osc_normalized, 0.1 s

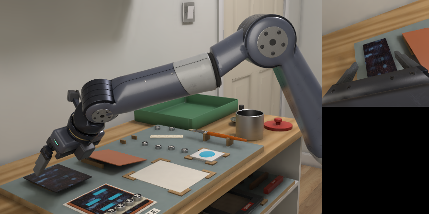R 710 63 82, 61 -33 -72, -47 -88 0, 110. Camera 297 832 414, 21 -95 -25, -98 -21 -4

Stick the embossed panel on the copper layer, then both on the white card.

[0.009, -0.010, -0.021, 0.000, 0.000, 0.000, -1.00]
